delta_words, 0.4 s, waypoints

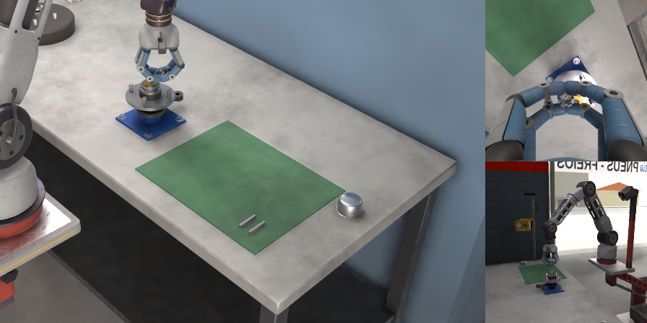R -153 900 1500, 0 100 -1, -98 -1 -21, 0, tips 18 -7 131, 18 4 131, -18 6 132, -18 -5 131. Base. Camera 1049, 3 61 79, 100 -5 0

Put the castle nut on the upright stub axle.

R left 25 down 10 away 34 ccw 33t500507496i500492495m500488493r500512493 B500500500
